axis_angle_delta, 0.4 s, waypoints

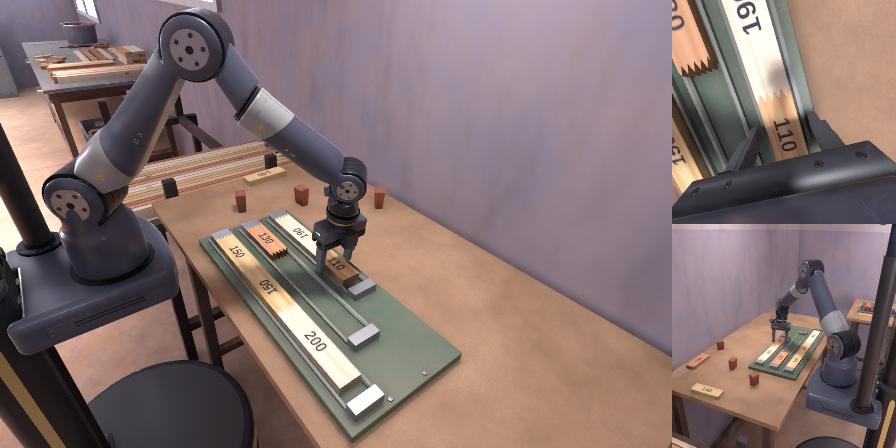R 467 -255 42, 0 17 -99, 100 1 0, 68. Base. Camera 45 -805 590, 51 66 -54, 80 -60 2

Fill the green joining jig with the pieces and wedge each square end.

position: 2.3 2.7 3.8; rotation: -0.70 -0.71 0.00 0.6
